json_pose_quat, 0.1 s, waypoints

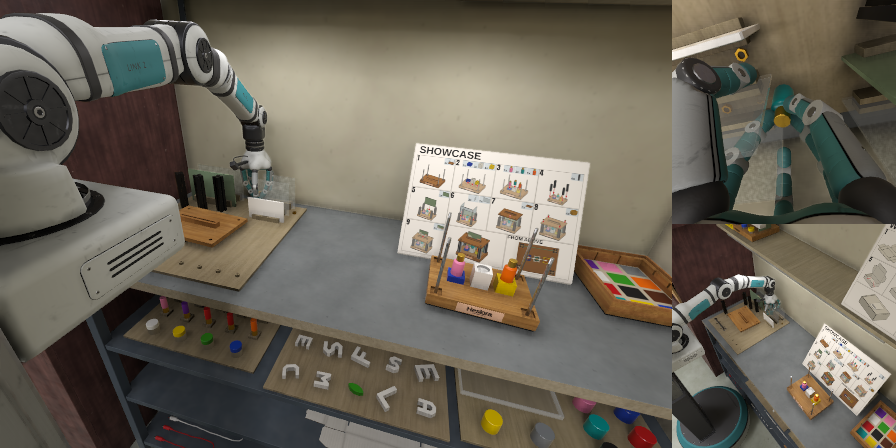R 778 111 67, 0 0 -100, 93 37 0, 68, tips 0 -53 147, 12 -4 150, 7 11 150, -35 48 147, -15 -5 151. Base. Camera -143 -385 486, 86 20 -46, 25 -97 6
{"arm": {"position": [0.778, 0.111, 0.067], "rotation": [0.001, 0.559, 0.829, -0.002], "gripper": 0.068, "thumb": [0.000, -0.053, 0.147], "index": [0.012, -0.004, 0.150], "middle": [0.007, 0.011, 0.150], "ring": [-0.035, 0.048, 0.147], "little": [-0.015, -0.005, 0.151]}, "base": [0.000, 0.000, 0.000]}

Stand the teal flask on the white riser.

{"arm": {"position": [0.778, 0.111, 0.124], "rotation": [0.003, 0.557, 0.830, -0.002], "gripper": 0.053, "index": [0.006, -0.001, 0.147], "middle": [0.003, 0.006, 0.147], "little": [-0.007, -0.002, 0.147]}, "base": [0.000, -0.001, 0.000]}
